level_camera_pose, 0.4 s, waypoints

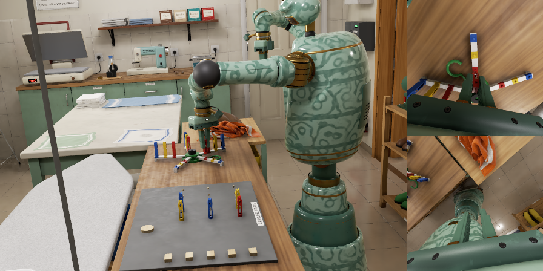R 250 270 2053, 0 100 0, 44 0 90, 21. L -29 523 1754, -1 100 -1, -84 -1 -54, 12. Base. Camera 598, -2 27 96, 100 7 0
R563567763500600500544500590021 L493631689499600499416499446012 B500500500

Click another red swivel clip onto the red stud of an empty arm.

L493633688499600499417499445000
